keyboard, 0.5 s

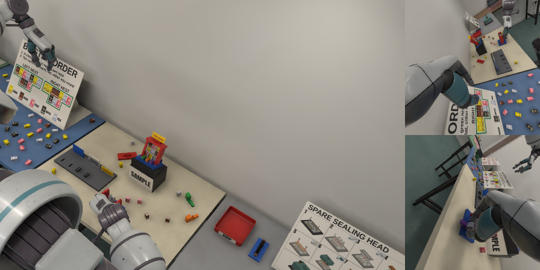R -161 1231 877, 25 87 43, -74 -12 67, 12, tips 21 35 153, 23 81 155, 9 54 91. L -543 946 1403, 0 100 0, -96 0 29, 16, tips 22 -32 153, 23 -84 154, 9 -54 93. Base. Camera 1274, 11 66 75, 99 -17 0

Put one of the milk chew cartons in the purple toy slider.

R> a12 r3 s24
